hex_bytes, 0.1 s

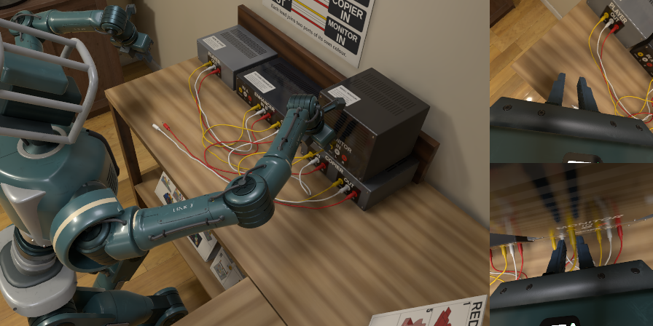R 229 847 857, 39 87 29, 60 0 -80, 20. L -303 789 1181, 18 86 47, 93 0 -36, 23. Base. Camera 993, 1 73 68, 100 -2 0

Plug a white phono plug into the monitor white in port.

79972979786A802744D23800800800800800800CB4800800800
